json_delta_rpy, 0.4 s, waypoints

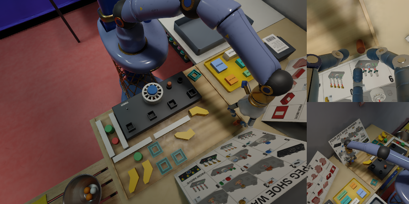R 659 217 98, 10 3 -99, 81 57 10, 34, tips 0 -25 146, 22 13 146, -22 13 146. Base. Camera 670 -166 726, -37 14 -92, 48 87 -6

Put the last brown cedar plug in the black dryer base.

{"arm": {"position": {"x": 12.6, "y": 5.9, "z": -21.5}, "rotation": {"roll": 0.5, "pitch": -0.9, "yaw": 0.3}, "thumb": {"thumb_x": 0.0, "thumb_y": -0.1, "thumb_z": 0.0}, "index": {"index_x": 0.0, "index_y": 0.1, "index_z": -0.1}, "middle": {"middle_x": -0.1, "middle_y": 0.0, "middle_z": 0.0}}}
